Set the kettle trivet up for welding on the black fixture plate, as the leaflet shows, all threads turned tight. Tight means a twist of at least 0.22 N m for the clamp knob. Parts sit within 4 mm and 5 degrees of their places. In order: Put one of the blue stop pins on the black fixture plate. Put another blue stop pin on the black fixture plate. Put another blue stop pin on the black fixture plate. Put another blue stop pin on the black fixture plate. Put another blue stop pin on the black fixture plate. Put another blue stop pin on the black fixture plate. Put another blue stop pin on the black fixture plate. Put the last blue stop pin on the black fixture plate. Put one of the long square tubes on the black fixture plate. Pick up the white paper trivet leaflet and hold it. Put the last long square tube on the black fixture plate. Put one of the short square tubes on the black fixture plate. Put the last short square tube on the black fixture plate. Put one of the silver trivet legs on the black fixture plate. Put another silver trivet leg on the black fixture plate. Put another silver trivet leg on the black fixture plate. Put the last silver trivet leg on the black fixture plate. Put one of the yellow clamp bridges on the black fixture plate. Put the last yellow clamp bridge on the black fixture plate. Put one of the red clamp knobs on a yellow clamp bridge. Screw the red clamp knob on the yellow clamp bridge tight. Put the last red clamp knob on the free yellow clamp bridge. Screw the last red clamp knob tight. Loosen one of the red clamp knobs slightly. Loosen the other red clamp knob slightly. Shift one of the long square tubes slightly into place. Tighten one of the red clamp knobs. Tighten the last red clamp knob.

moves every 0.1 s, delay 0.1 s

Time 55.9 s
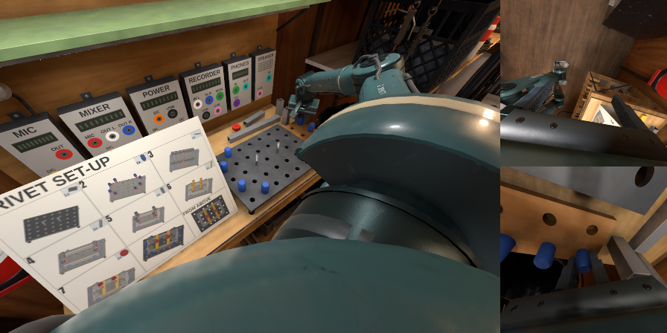C548 R553626433513594532407500537024e563543349 L402586214500600500430500571110e401524139 E451548

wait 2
R500499500
R500494500
R500488500
R500483500
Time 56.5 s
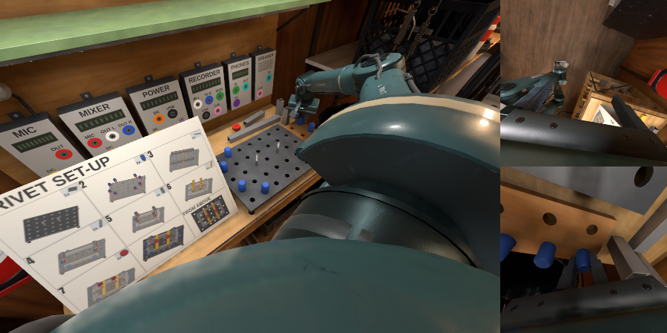C548 R553624433513594532407500537024e564542348 L402586213500600500430500571110e401524138 E451548

R497480498
R486481491
R472485483
R461489475
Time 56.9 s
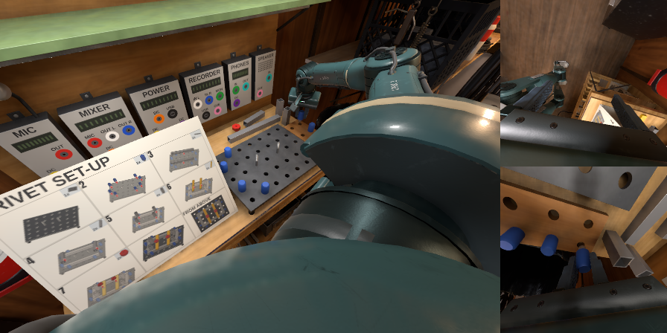C548 R551617431513594532407500537024e567539347 L402586213500600500430500571110e401524138 E451548

R454494471
R452499470
R452503470
R458506474
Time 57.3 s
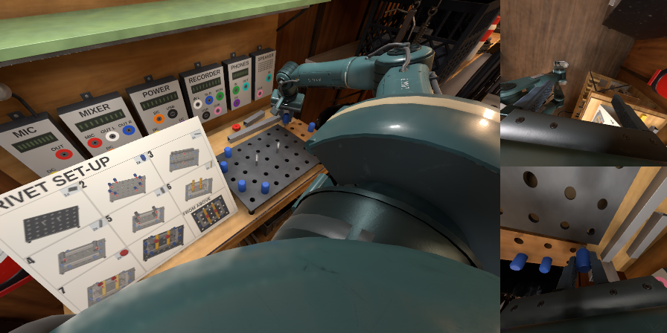C548 R529614418513594532407500537024e568538347 L402586213500600500430500571110e401524139 E451548

R467508479e488499507
R481506488
hold
R500500499
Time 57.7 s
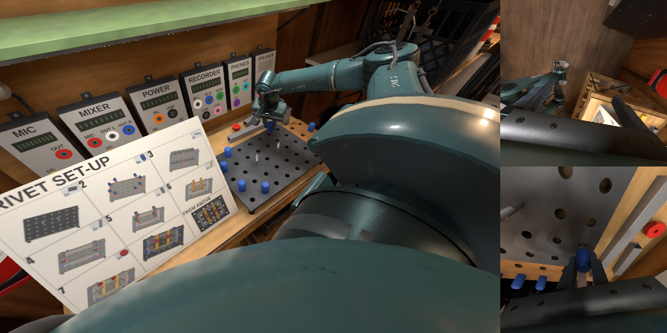C548 R517617411513594532407500537024e565538348 L402586213500600500430500571110e402524139 E451548

hold
hold
hold
R500502500
R500505500
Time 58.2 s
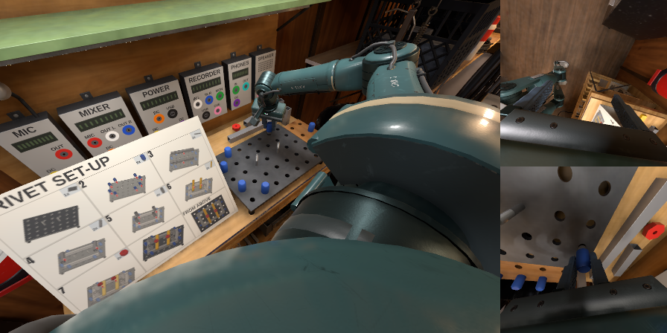C548 R517617410513594532407500537024e565538348 L402586214500600500430500571110e401524139 E451548

R500509500
R500511500
R500508500
R500503500
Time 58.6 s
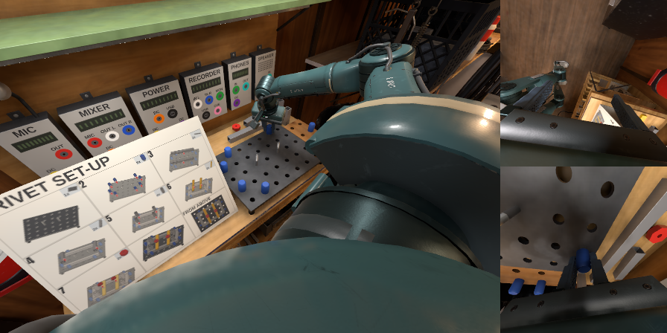C548 R517621410513594532407500537024e564539349 L402586214500600500430500571110e401524139 E451548

hold
hold
R500501500500500500513
hold
hold
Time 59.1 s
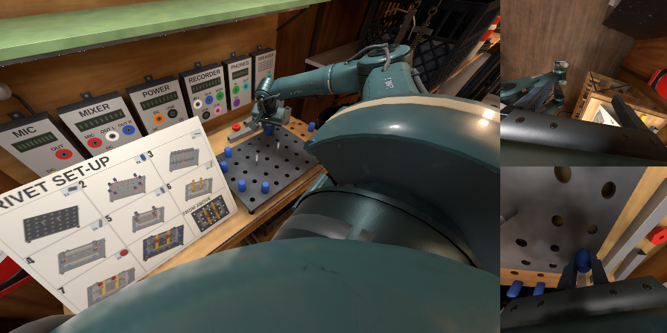C548 R517622411513594532407500537026e563539349 L402586214500600500430500571110e401524139 E451548

hold
R500496498
R499488495
R498480493
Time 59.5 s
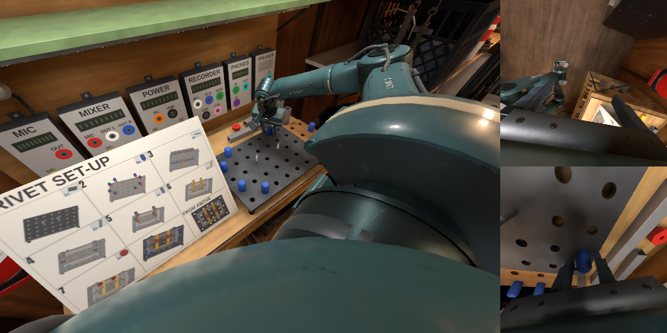C548 R517620410513594532407500537037e565538349 L402586214500600500430500571110e401524139 E451548

R496474491
R500475492500505503500
R509480496501514508500
R519487501502524512500
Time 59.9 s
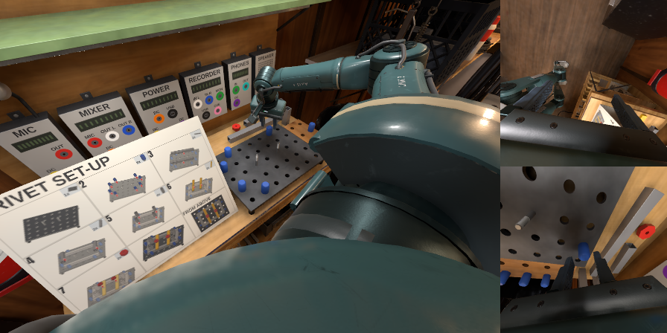C548 R517610407511594532409497542037e571537346 L402586214500600500430500571110e402524139 E451548

R526493504502531516500
R531498506501537519500
R535501508501542521500
R538504510500544522500
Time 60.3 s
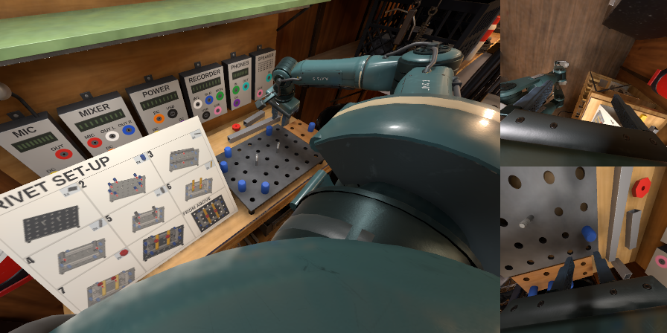C548 R529607409502595531445476580037e581537339 L402586214500600500430500571110e401524139 E451548

R540507511498545522500
R540508511496545522500e512502488
R540510511495544522500e509503490
R537510511494542520500e505503494
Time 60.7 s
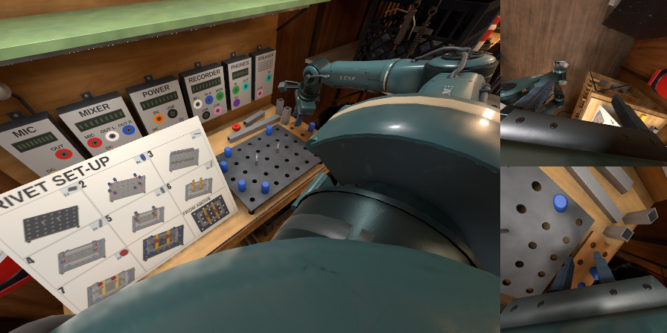C548 R545610413492595529509472596037e586537334 L402586214500600500430500571110e401524139 E451548

R534510511493539518500e501502498
R529510510494533516500
R523509508494527513500
R516506505496518508500
